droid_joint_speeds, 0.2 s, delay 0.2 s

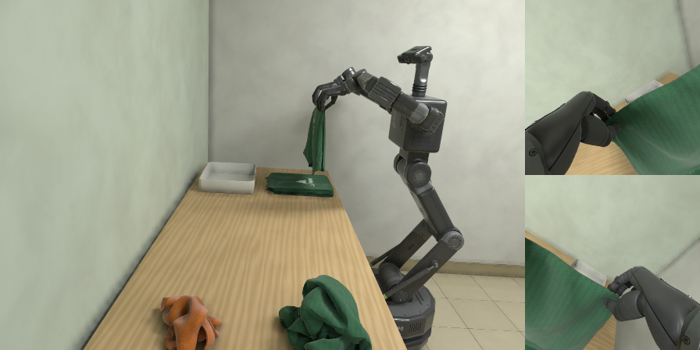R joints 115 55 -86 127 65 -80 76, 452 -166 447, 31 11 -94, 95 -1 31, 2, tips 19 42 123, 25 59 126, 5 59 127, -13 51 122, -28 52 109. L joints 116 36 -86 122 62 -86 88, 453 62 447, 31 -10 -94, -95 0 -31, 1, tips 19 -43 122, 23 -61 126, 3 -58 125, -13 -53 122, -28 -53 109. Torso joints 364. Base. Camera 682 1953 678, 2 -96 -29, -100 -4 5

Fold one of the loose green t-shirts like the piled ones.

[0.01, -0.01, 0.01, 0.01, 0.01, -0.01, 0.01, 1.00, 0.000, 0.000, 0.000, 0.000, 0.000, 0.000, 0.000, 0.000, 0.000, 0.000, 0.000, 0.000, 0.000, 0.000, 0.000, 0.01, -0.01, 0.01, 0.00, 0.01, -0.01, 0.00, 1.00, 0.000, 0.000, 0.000, 0.000, 0.000, 0.000, 0.000, 0.000, 0.000, 0.000, 0.000, 0.000, 0.000, 0.000, 0.000, 0.000, 0.000, 0.000, 0.00]
